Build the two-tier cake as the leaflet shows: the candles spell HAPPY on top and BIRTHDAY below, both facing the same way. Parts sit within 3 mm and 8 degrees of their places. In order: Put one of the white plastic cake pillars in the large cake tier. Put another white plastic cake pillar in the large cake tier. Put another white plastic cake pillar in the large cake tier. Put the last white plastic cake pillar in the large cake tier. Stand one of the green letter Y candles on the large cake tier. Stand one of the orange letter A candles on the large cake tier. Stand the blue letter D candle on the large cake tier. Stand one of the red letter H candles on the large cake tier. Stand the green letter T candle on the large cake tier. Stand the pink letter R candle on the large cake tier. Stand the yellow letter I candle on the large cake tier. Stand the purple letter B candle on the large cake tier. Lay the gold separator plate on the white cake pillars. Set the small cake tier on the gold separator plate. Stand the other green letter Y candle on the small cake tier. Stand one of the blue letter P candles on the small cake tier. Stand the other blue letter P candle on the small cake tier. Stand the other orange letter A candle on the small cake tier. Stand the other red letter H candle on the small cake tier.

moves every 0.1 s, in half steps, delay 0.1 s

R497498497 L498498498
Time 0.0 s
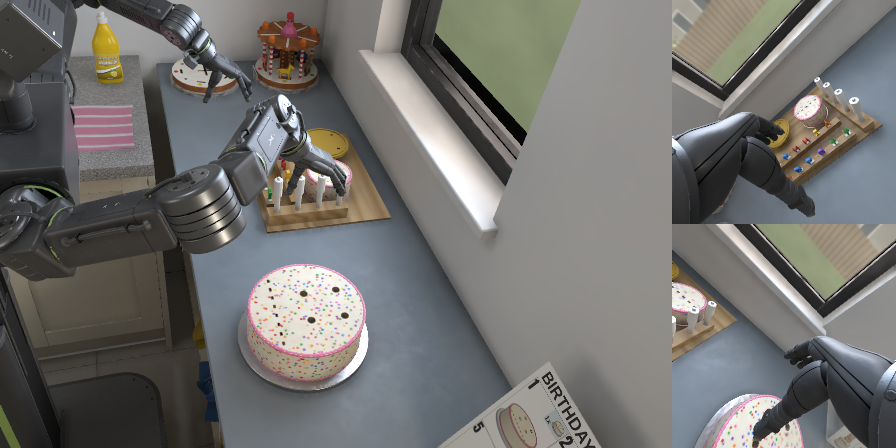C543 R511690479500600500595500530080t513490603i518589604m503590605r489590602l476588586e470638397 L458695563500600500405500470081t513510603i518411604m503410605r489410602l476412586e364644582

R494498489
R487498476
R476498454
R465498432
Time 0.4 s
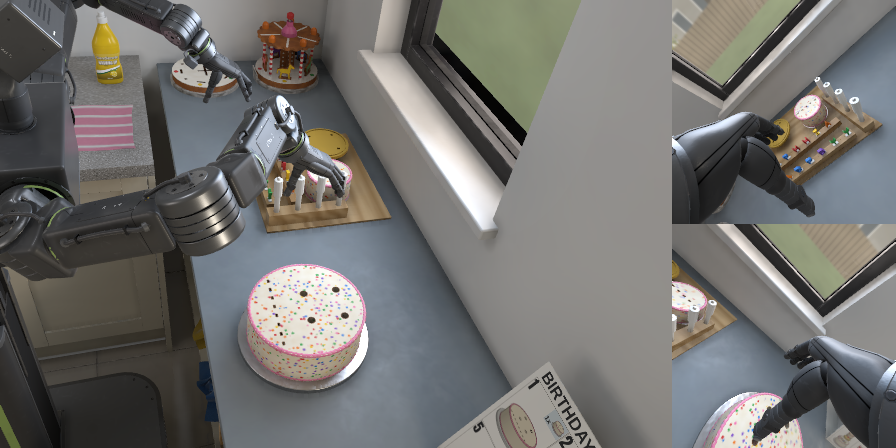C543 R509690476500600500595500530080t513490603i518589604m503590605r489590602l476588586e469638394 L458695563500600500405500470081t513510603i518411604m503410605r489410602l476412586e364644582

R454498410
R447496397
R444496393e457512395
R445496397
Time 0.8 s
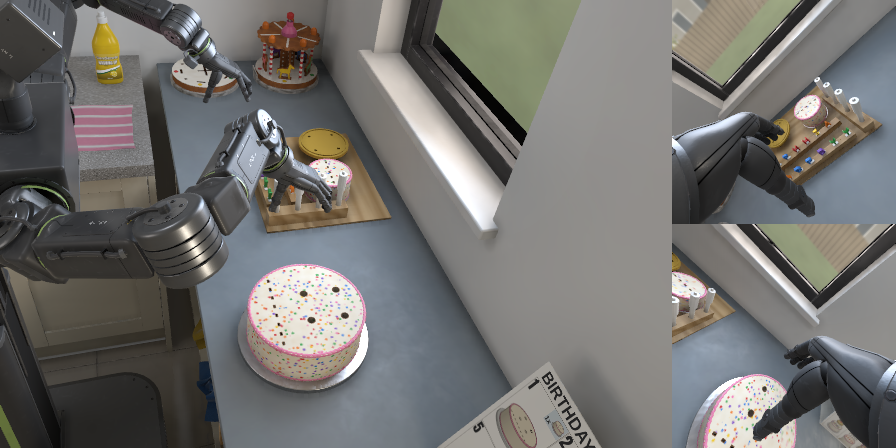C543 R502689461501600500595499530080t513490603i518589604m503590605r489590602l476588586e464639378 L458695563500600500405500470081t513510603i518411604m503410605r489410602l476412586e364644582

R453498414
R463498434
R477498458
hold
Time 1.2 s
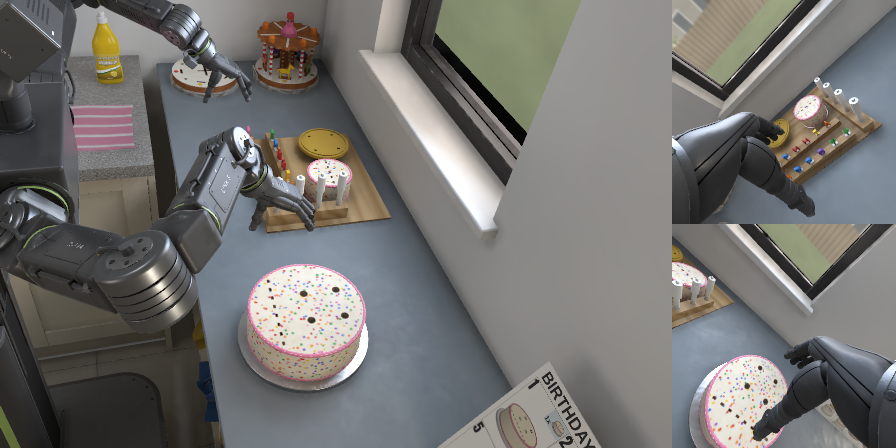C543 R495689449500600500595500530080t513490603i518589604m503590605r489590602l476588586e458643366 L457695562500600500405500470081t513510603i518411604m503410605r489410602l476412586e364644582

R494500491
R497500497500500500500
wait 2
R498498498
hold
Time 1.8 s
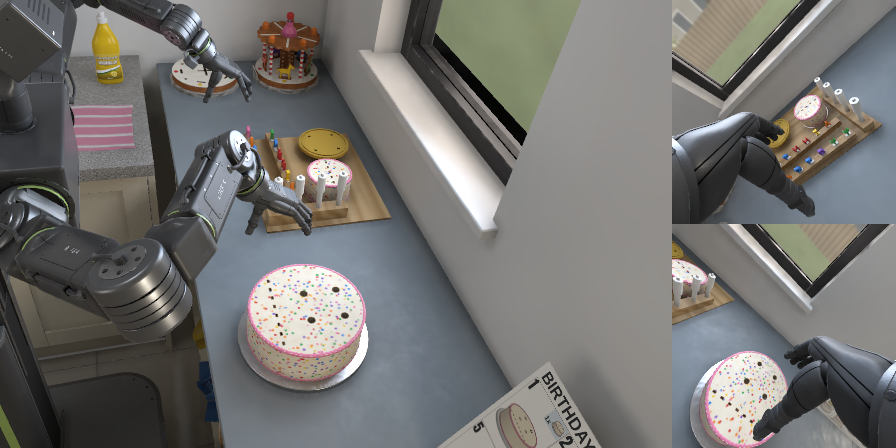C543 R495689448500600500595500530080t513490603i518589604m503590605r489590602l476588586e457643365 L458695563500600500405500470081t513510603i518411604m503410605r489410602l476412586e364644582

R498498498
R495496497
hold
hold
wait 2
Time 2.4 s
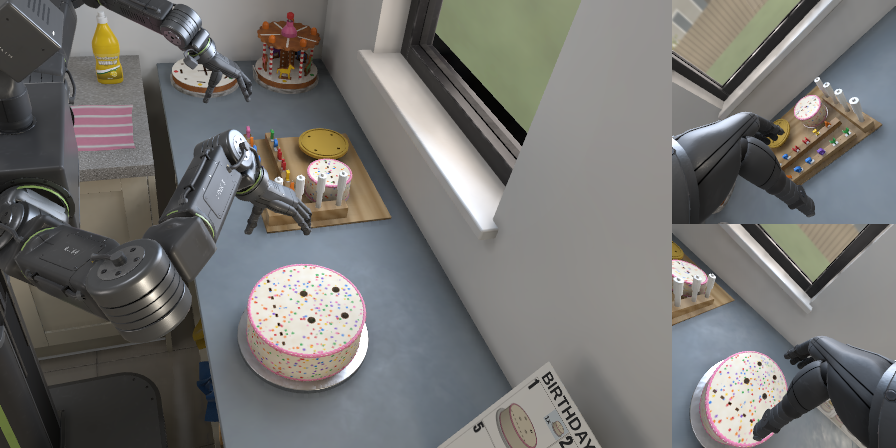C543 R494689448500600500595500530080t513490603i518589604m503590605r489590602l476588586e457643365 L458695563500600500405500470081t513510603i518411604m503410605r489410602l476412586e364644582

B500499499
B500490494
B499476484
L501496487 B497461475
B496451469
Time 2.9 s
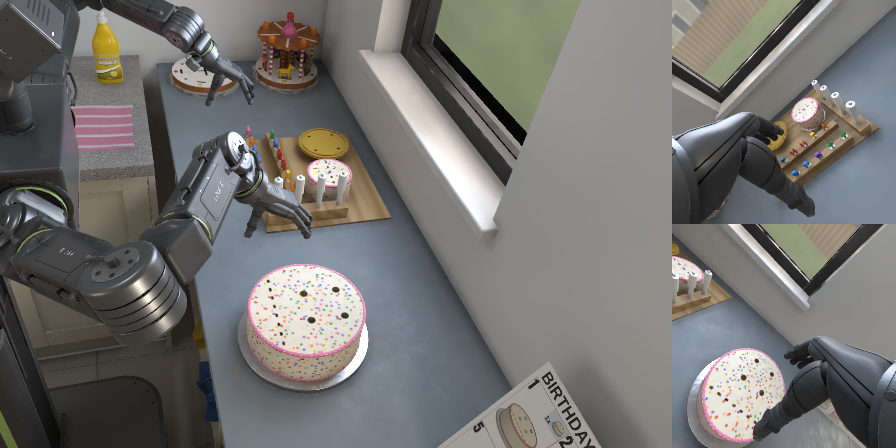C543 R495689439500600499596500527080t513490603i518589604m503590605r489590602l476588586e455643352 L462695555500600499404500473081t513510603i518411604m503410605r489410602l476412586e372643572

B497447467
B497450468
B497459473
B498473482
